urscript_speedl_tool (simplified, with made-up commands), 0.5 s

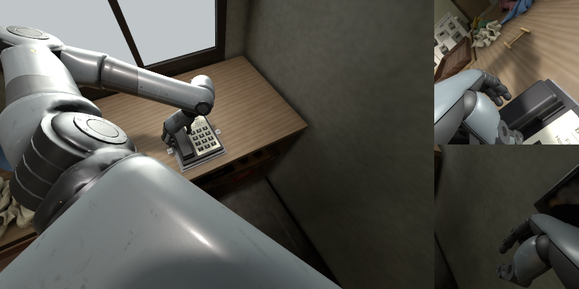R 570 436 -154, 0 100 0, 57 0 82, 7, tips 17 30 124, 25 63 125, 6 44 75, -13 40 67. L -146 550 359, 0 100 -1, 91 0 42, 54, tips 17 -11 124, 27 -82 125, 6 -82 124, -16 -82 121. Base. Head 34 60. Camera 629, 0 87 50, 100 0 0

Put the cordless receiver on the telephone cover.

right: speedl(in_tool([0.000, 0.000, 0.000, 0.00, 0.00, 0.00]), a=5)
right: rq_move(235)
right: set_thumb([0.000, 0.000, 0.000])
right: set_index([0.000, 0.000, 0.000])
right: set_middle([0.000, 0.000, 0.000])
right: set_ring([0.000, 0.000, 0.000])
left: speedl(in_tool([-0.001, 0.064, -0.136, 0.00, 0.00, 0.00]), a=5)
left: rq_move(110)
left: set_thumb([0.000, 0.000, 0.000])
left: set_index([0.000, 0.000, 0.000])
left: set_middle([0.000, 0.000, 0.000])
left: set_ring([0.000, 0.000, 0.000])
set_base([0.000, 0.000, 0.000])
set_head([0.00, 0.00])
